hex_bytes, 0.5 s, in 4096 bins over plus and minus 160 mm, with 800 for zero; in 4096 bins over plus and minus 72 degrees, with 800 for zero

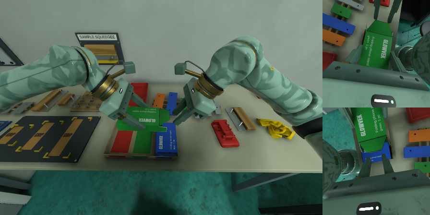R 51 272 230, -49 87 0, 1 1 100, 32. L -61 269 232, 60 80 1, -1 2 -100, 76. Base. Camera 1238, 0 71 71, 100 0 0

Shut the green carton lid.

91880F82D7FC4A07FF1B3800800800800800800647800800800
